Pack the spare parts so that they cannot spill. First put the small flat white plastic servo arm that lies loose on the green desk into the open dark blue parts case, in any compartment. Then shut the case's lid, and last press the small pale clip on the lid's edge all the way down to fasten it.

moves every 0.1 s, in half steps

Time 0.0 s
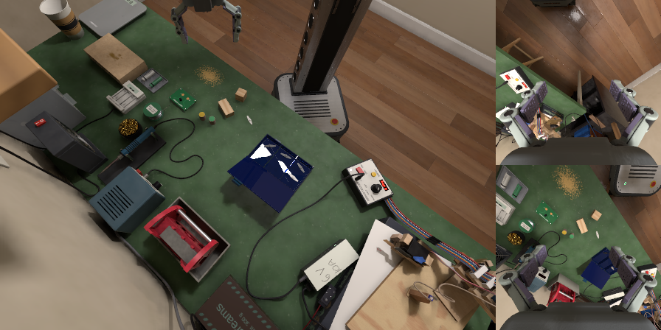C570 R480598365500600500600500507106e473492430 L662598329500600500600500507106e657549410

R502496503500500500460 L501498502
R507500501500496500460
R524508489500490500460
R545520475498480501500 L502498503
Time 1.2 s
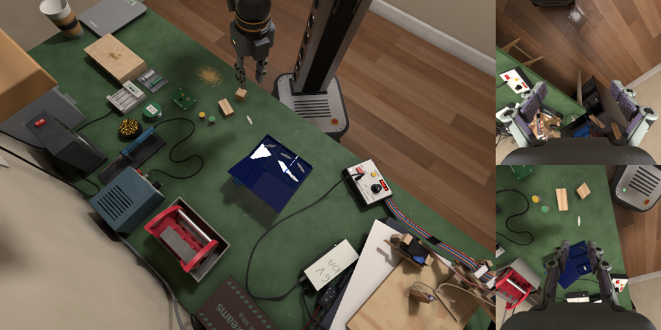C570 R504611348500600500591500542034e503543430 L662598329500600500600500507106e657549410

R510502497500496500500
R504500500
hold
hold
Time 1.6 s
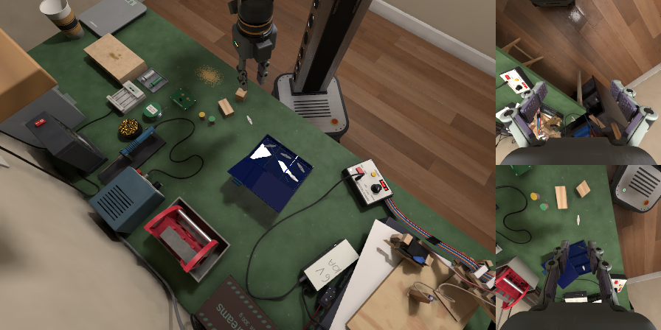C570 R505611348500600500590500543034e505544429 L662598329500600500600500507106e657549410

hold
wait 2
R502496503
R501494506
hold
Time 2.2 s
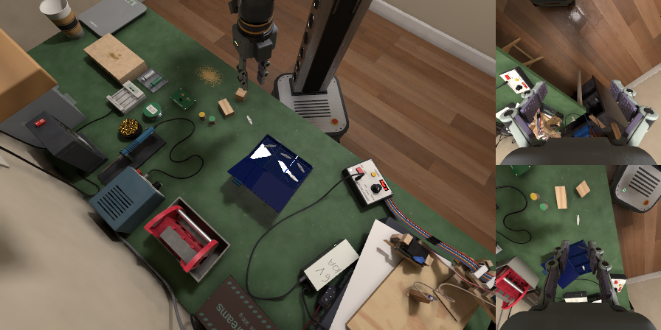C570 R505611348500600500590500543034e505544429 L662598329500600500600500507106e657549410

hold
hold
hold
R501500502 L501502502
R501508502e503512498 L501508502e501508497
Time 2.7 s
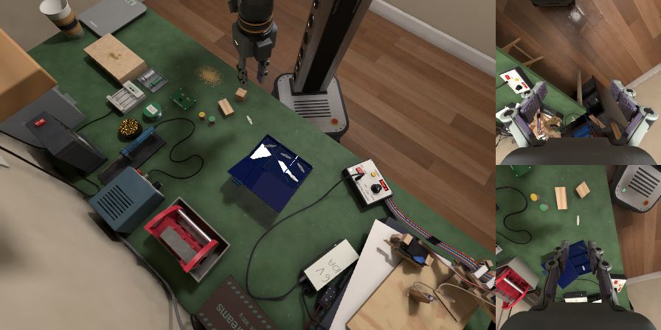C570 R505611348500600500590500543034e504544429 L662599329500600500600500507106e657549410

R503520501e503526498 L501522502e501522497
R503536501e503542498 L502536503e501538497
R501550502e505552497 L501552502e501548497
R501564502e508560498 L501564502e501554497
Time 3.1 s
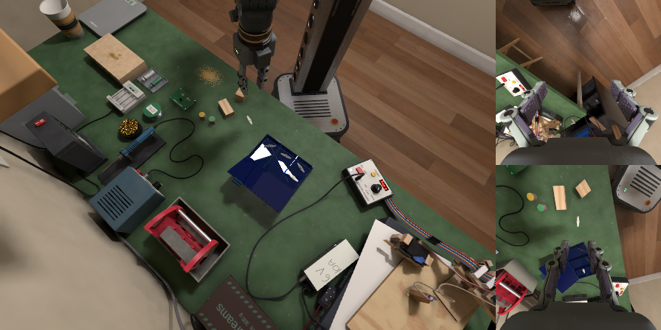C570 R505617348500600500590500543034e505549429 L662605329500600500600500507106e657554410

R502566503e508562498 L501566502e501556497
R502562503e506562499 L502562503e501556497
R504554503e503558498 L502556503e501556497
R501552502e503558498 L502554503e501554497
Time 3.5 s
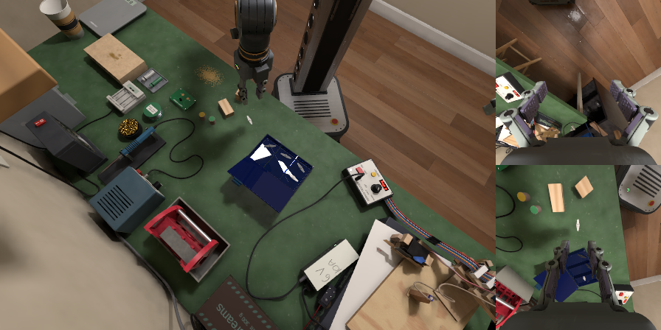C570 R505628348500600500590500543034e505558429 L662615329500600500600500507106e657563410

R501552502e503558498 L501554502e501554497
R501554502e503558498 L501554502e501554497
R501554502e503558498 L501554502e501554497
R501554502e503558498 L501554502e501554497
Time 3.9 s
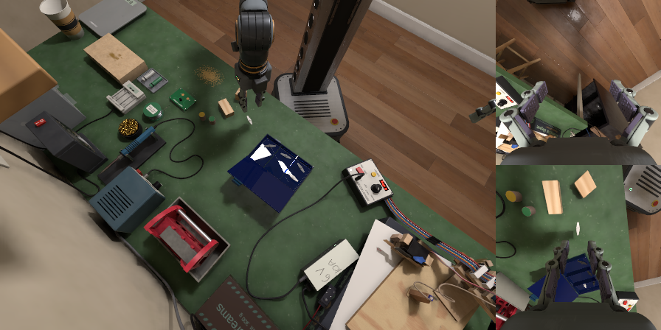C570 R505637348500600500590500543034e506567429 L662624329500600500600500507106e657572410

R501552502e502556499 L501552502e501554497
R501552502e502556499 L501552502e501554497
R501552502e502556499 L501552502e501554497
R501552502e502556499 L501552502e501554497
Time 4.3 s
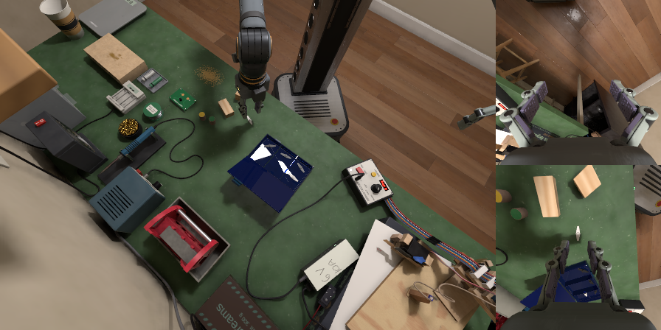C570 R505646348500600500590500543034e505576429 L662633329500600500600500507106e657581410

R501550502e502556499 L501552502e501554497
R501542502e497554499 L501544502e501554497
R501530502e496544500 L502532503e501546497
R502516503
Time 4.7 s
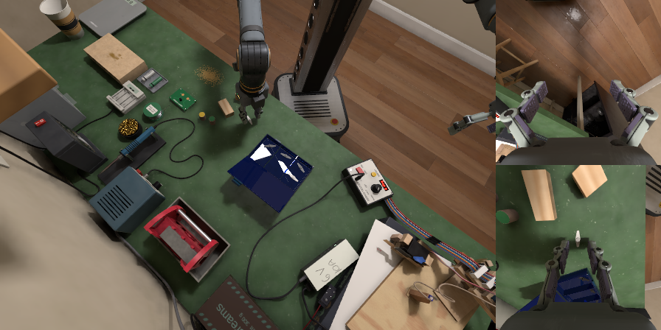C570 R505653348500600500590500543034e505585429 L662640329500600500600500507106e657590410

L502506503
hold
R501500502
hold
hold
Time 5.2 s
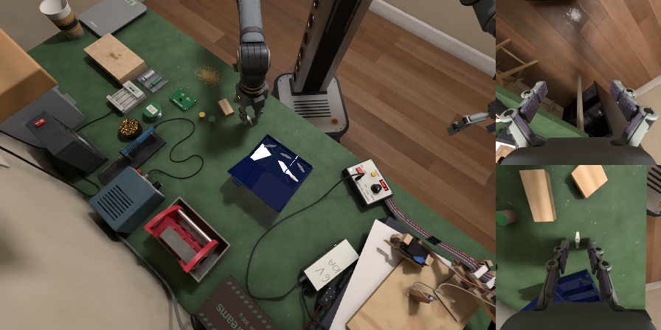C570 R505653348500600500590500543034e505586429 L662641329500600500600500507106e657591410

hold
R499500503 L501500502
R498504505
R497508506
R497510506
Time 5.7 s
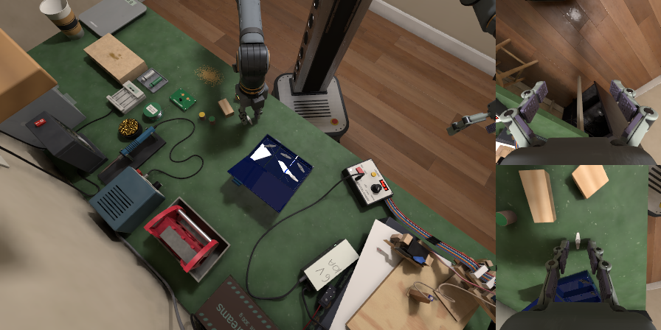C570 R505654349500600500590500543034e505586430 L662641329500600500600500507106e657591410

R498512505
R500512504
R502512503
R501512502
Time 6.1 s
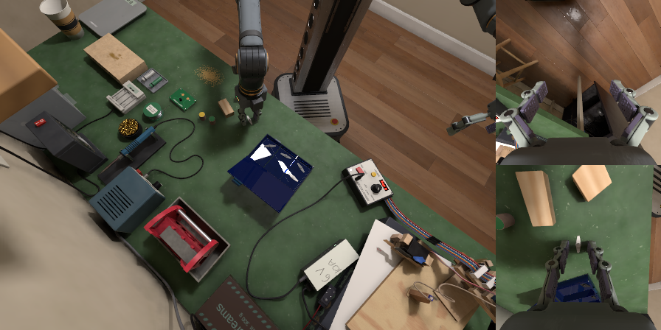C570 R505656349500600500590500543034e505587430 L662641329500600500600500507106e657591410

R501512502
R501498502
hold
hold
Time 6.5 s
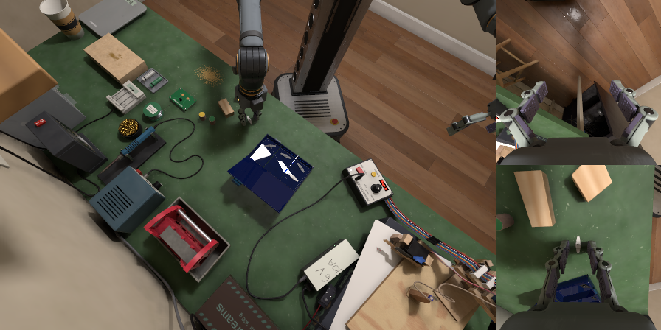C570 R505657349500600500590500543034e506587430 L662641329500600500600500507106e657591410

hold
hold
hold
hold
R501498502500502500474
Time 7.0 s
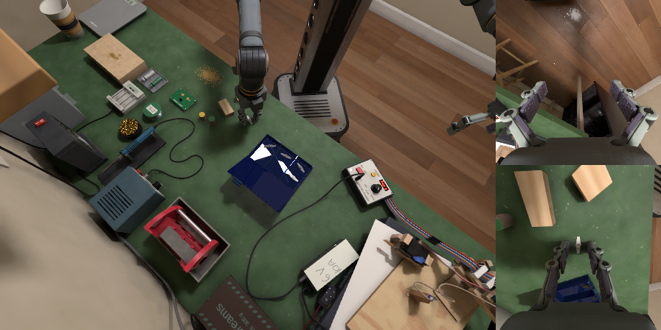C570 R505657349500600500590500543034e505587430 L662641329500600500600500507106e657591410

hold
hold
hold
hold
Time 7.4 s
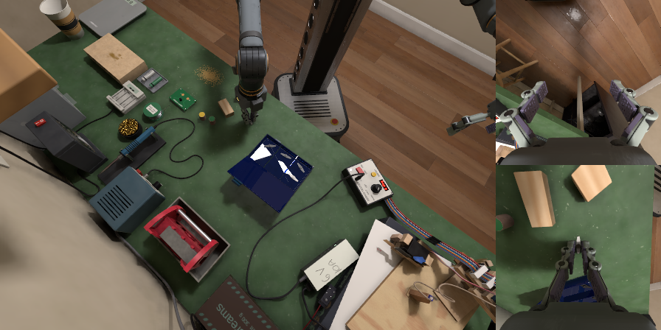C570 R505657349500600500591500542009e505587430 L662641329500600500600500507106e657591410

hold
hold
hold
R501476502498504501497
R503454501498510501507
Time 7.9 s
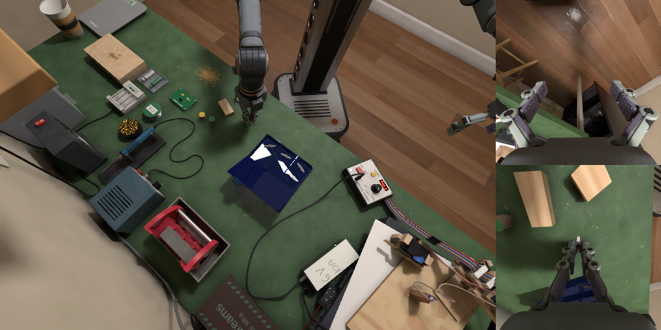C570 R505656349500600500591500542009e505587430 L662641329500600500600500507106e657591410

R507430492500522500500
R512424480500532500500
R520436461502542499500
R526456449500546500500
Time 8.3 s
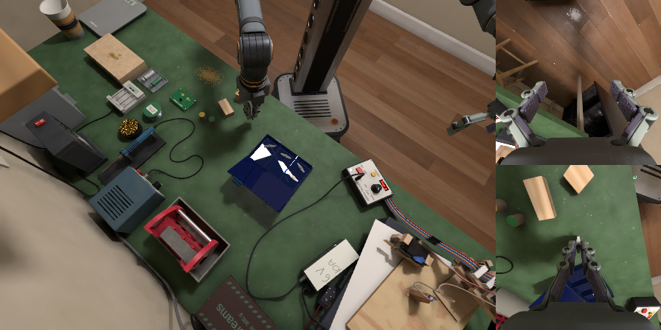C570 R506645346500600499596500528009e502584428 L662641329500600500600500507106e657591410

R533476440500548500500
R537488436500548500500
R538492433500548500500
R538494433500548500500
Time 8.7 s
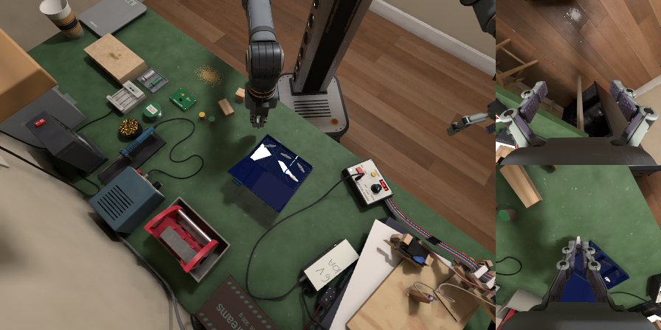C570 R511643336500600500600500501009e511588417 L662641329500600500600500507106e657591410

R536496434498548501500
R536496434498548501500
R535496432498548501500
R537494431498548501500
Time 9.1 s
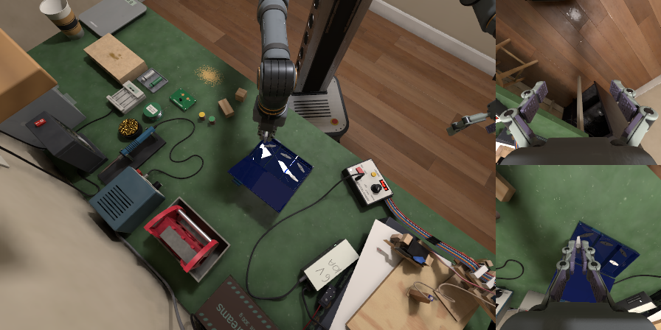C570 R517643325500600500597500474009e521588406 L662641329500600500600500507106e657591410

R538498428498548501500
R540500427498548501500
R539508430498542501500
R536512437498534501500
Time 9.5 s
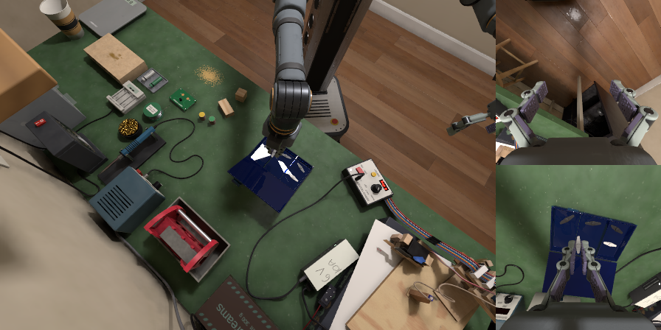C570 R523643313500600501586500449009e529583394 L662641329500600500600500507106e657592410

R526512453498524501500
R517506470498514501500
R508502486
hold
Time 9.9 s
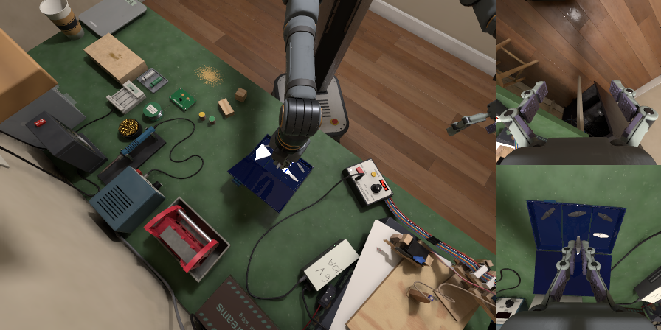C570 R526645306500600500580500440009e533579387 L662641329500600500600500507106e657592410

hold
hold
hold
R501510513
R501524522
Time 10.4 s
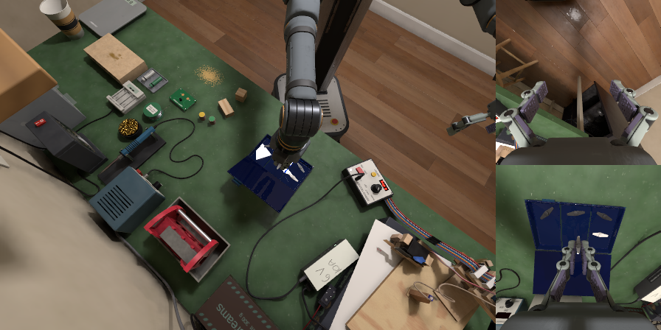C570 R526645306500600500580500440009e533579387 L662641329500600500600500507106e657592410

R502536524
R501542518
R501540511
R501536506
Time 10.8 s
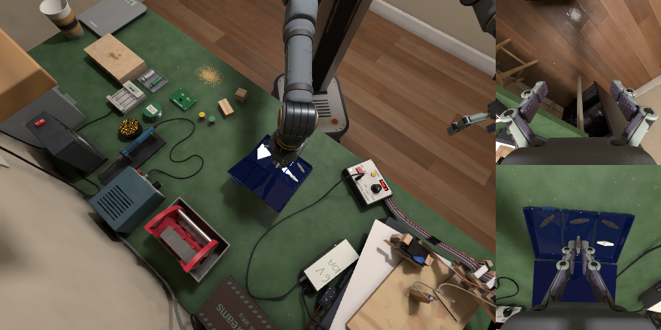C570 R526652309500600500580500440009e534581389 L662641329500600500600500507106e657591410

R502524503
R501514502498500501510
hold
hold
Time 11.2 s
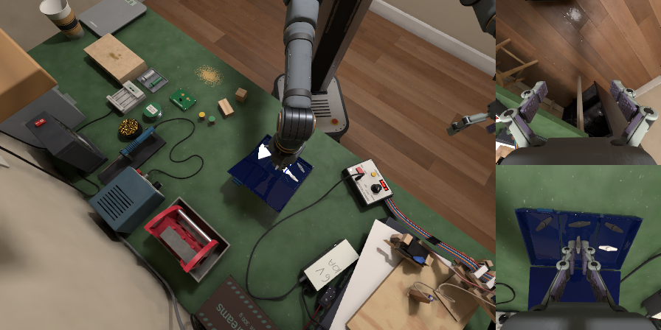C570 R526656309500600500580500440010e534580389 L662641329500600500600500507106e657592410

hold
hold
hold
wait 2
R499474503
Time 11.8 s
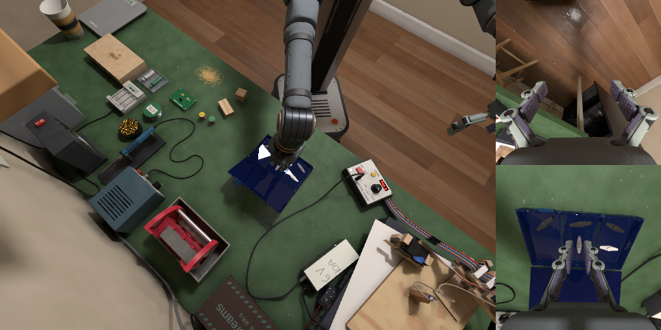C570 R526656309500600500580500440019e534580389 L662641329500600500600500507106e657591410

R499450503501502497540
R495432503502512495540
R490434503503524489540
R487448501505536484538
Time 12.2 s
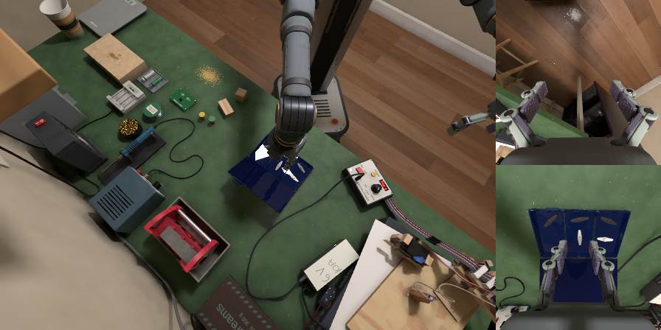C570 R525646309503600500576498435047e532581390 L662641329500600500600500507106e657591410

R483464498507542480500
R481476499509544479500
R479482500509544479500
R480482502506546478500
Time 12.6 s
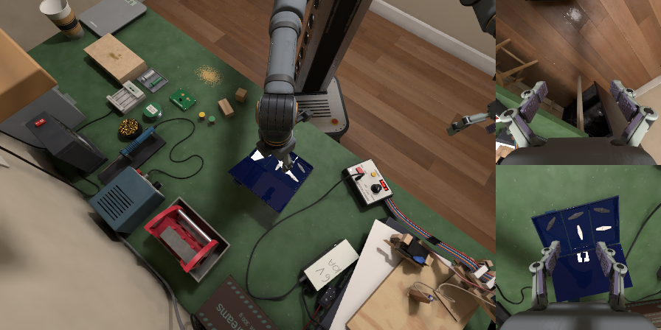C570 R522643308515599503557494418066e527577388 L662641329500600500600500507106e657591410

R480482502506546478500
R482480501506546478500
R481480499506546478500
R481482499506546478500 L501498502
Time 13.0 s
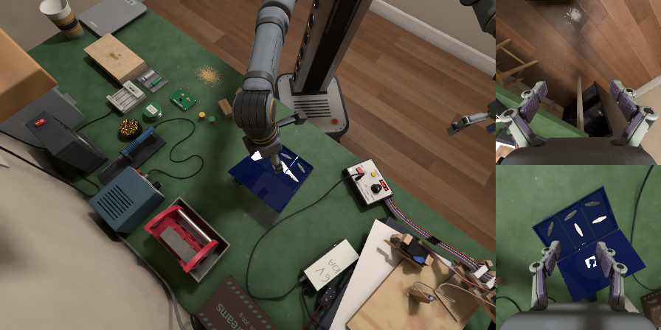C570 R519640308527596500533491406066e522575387 L662641329500600500600500507106e657592410

R481484499506546478500
R481482499507544480500
R481482499507544480500
R481480499507546480500
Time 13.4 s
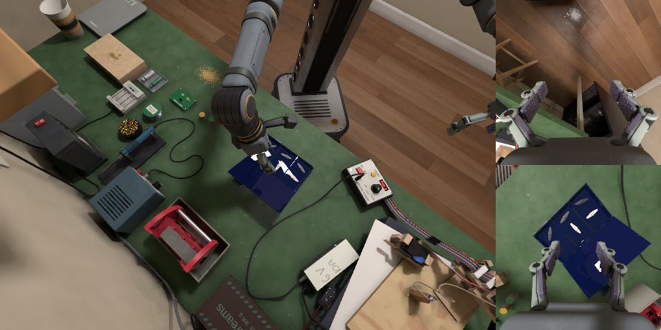C570 R516638308538593496507493401066e518573387 L662641329500600500600500507106e657591410

R481482499506546478500
R482482501506546478500
R482484501506546478500
R481486499506546478500
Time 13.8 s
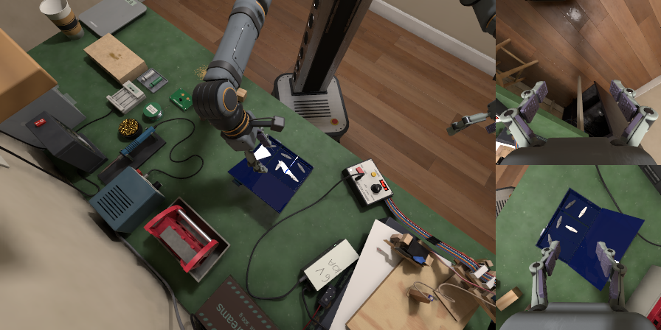C570 R513635307547588488481497402066e513572390 L662641329500600500600500507106e657591410

R481486499506546478500
R481488499506544478500
R481488499506546478500
R479490500506546478500
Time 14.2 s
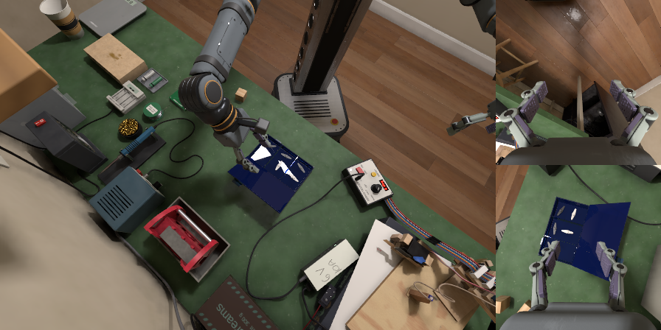C570 R509634306553582479457505410066e509572393 L662641329500600500600500507106e657591410

R480490497506546478500
R479492500506546478500
R481494499506544478500
R479496500507544480500
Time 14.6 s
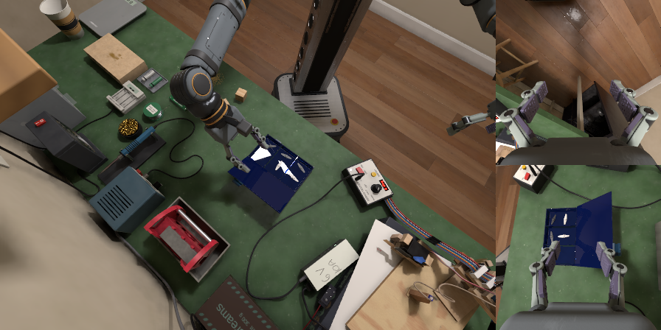C570 R506633306556577468436515424066e506573397 L662641329500600500600500507106e657591410

R480498497507546480500
R480498497507546480500
R480498497506546478500
R481498499506546478500
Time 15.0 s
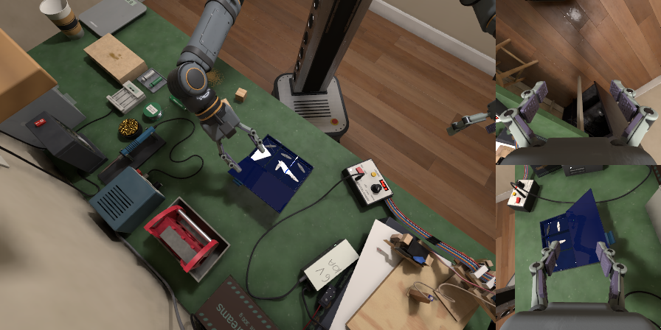C570 R502633305555572457422526443066e503574402 L662641329500600500600500507106e657591410

R481498499506546478500
R478498498506546478500
R478498498506546478500
R478498498506546478500
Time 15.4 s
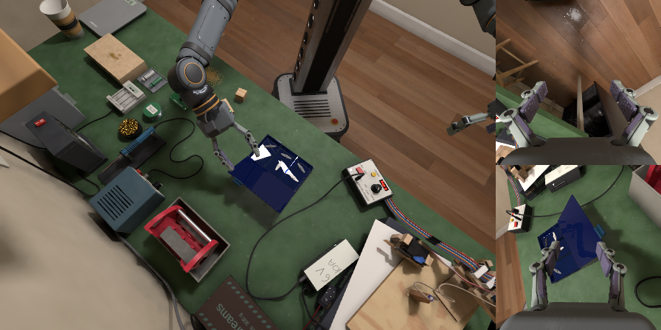C570 R499633304551567446414538466066e500576408 L662641329500600500600500507106e657591410

R478500498507546480500
R481498499505546481500
R479500500505546481500
R479498500504546479500
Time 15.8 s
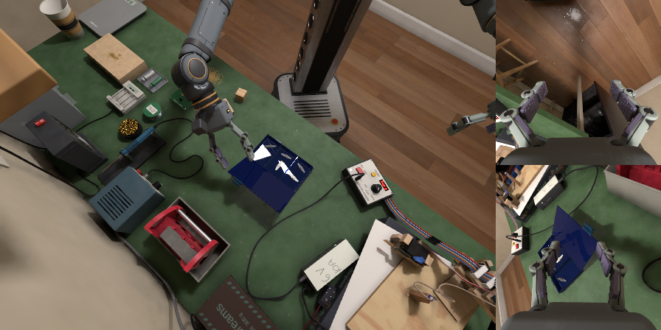C570 R495634304543564436413548491066e498577414 L662641329500600500600500507106e657591410

R478498498506544478500
R480498497506542478500
R481500499505540481500
R486498499504532486500
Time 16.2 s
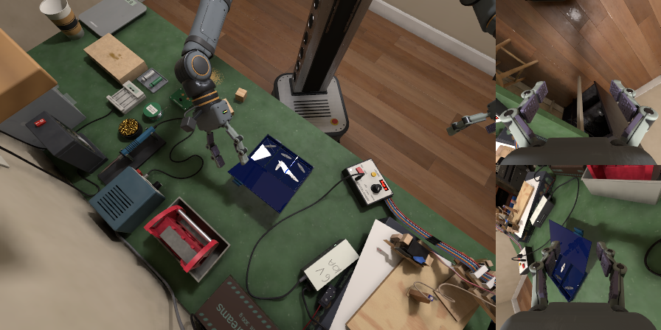C570 R491634303534562429420558512066e497577418 L662641329500600500600500507106e657591410

R491498500502522492500
R497496502
R499498503
hold
R501498502500500500500
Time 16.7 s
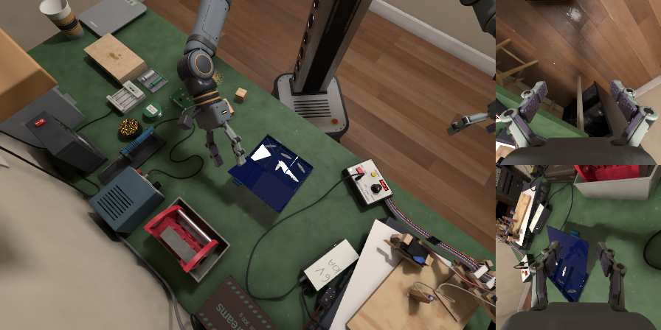C570 R490634303531562428422560518066e497578420 L662641329500600500600500507106e657591410

hold
hold
R508508489
R516520475
R523528464
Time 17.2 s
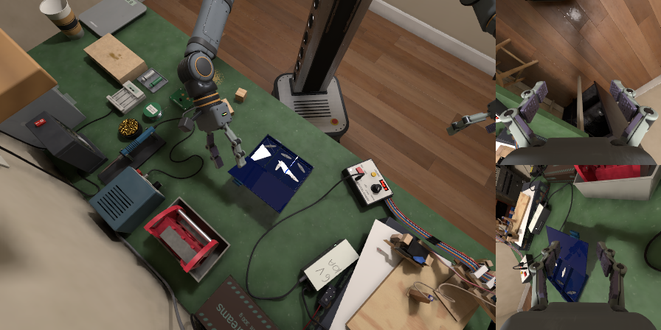C570 R491636302531562428423561518066e498578417 L662641329500600500600500507106e657591410

R527528462
R527516471500496504500
R528502484502492508500
R527484503504484516500
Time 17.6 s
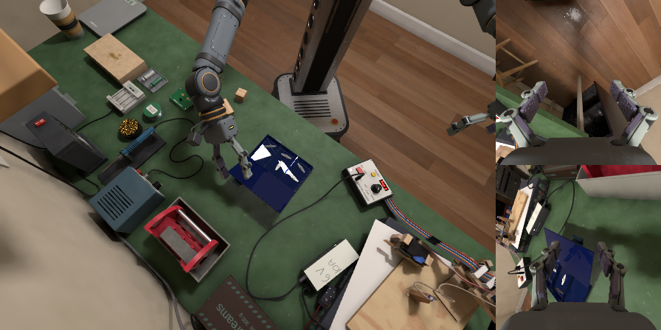C570 R495639296532562428421559517066e504580410 L662641329500600500600500507106e657591410

R527472519507478521500
R526468531507470526500
R527468535508466527489
R526472538507462528500
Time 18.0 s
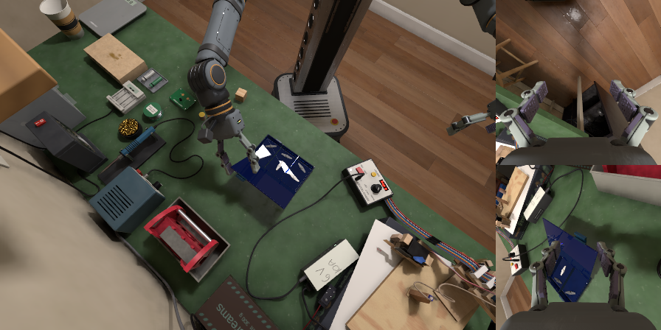C570 R499635299533569436413548507066e502580413 L662641329500600500600500507106e657591410

R523476537505460529500
R518482536500460530500
R514488533498460529491
R510490531495458528500
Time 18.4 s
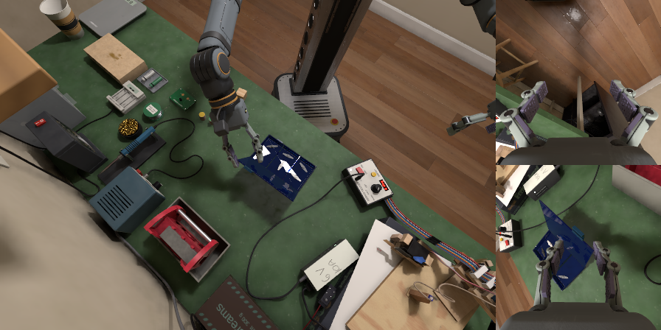C570 R502632305534576444406533488050e499579416 L662641329500600500600500507106e657591410

R509492529494458526500
R508494527494458526500
R507494526493458524500
R506496527493458524500
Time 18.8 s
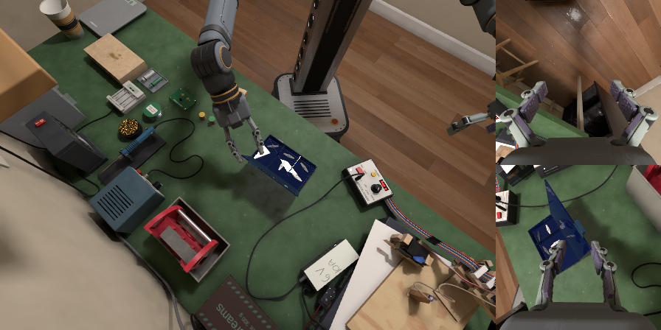C570 R503632309534579449408518465046e498578418 L662641329500600500600500507106e657591410

R506496527491458525490
R507496526490458524500
R509496525490458524500
R508496523489460522500
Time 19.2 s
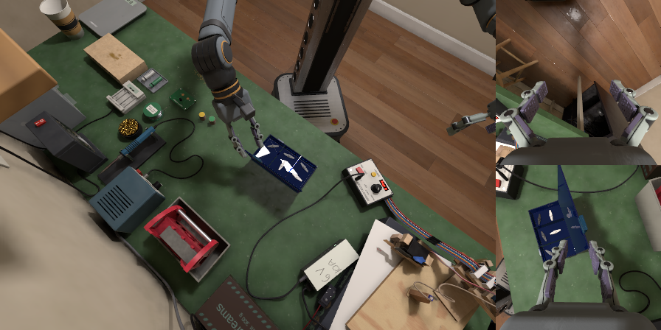C570 R504632313535581453417503444036e496577420 L662641329500600500600500507106e657591410

R507496521490464519500
R505496518493472516500
R505496513494482510500
R503496510497490506500
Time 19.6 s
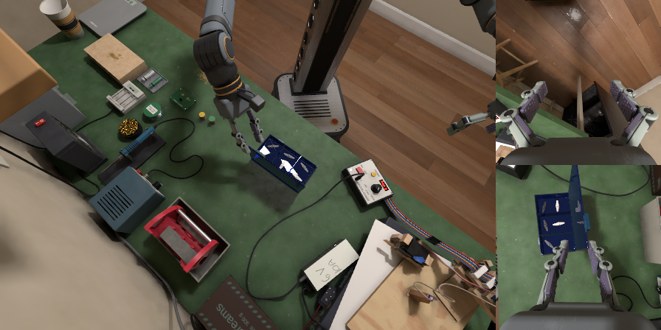C570 R505631315535583456428493431036e495576421 L662641329500600500600500507106e657591410

hold
R501496502
hold
hold
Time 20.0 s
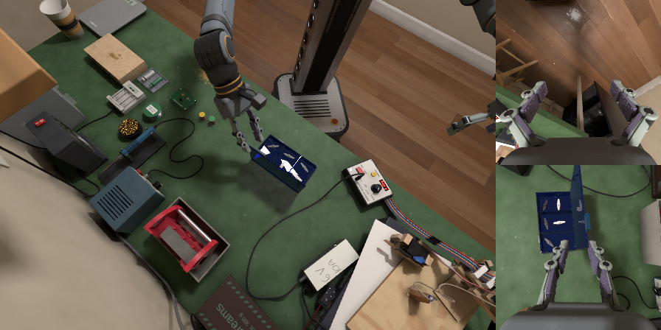C570 R505631316535583456430492429036e495576422 L662641329500600500600500507106e657591410

hold
hold
R512500505500496509496
R522502511500494521500
R534504515501490534500
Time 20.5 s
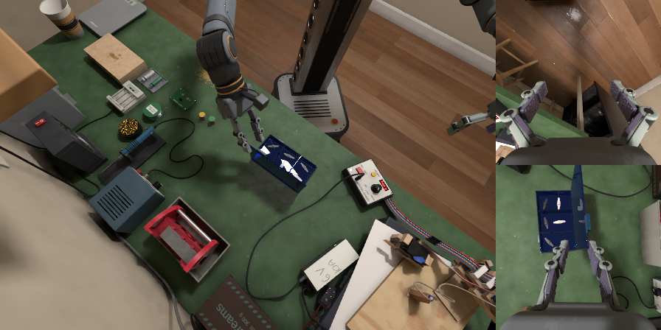C570 R506632316532584456431489428033e495577422 L662641329500600500600500507106e657591410

R537506521500492541500
R537510525501494547500
R533514530502496549503
R529518532502502549500
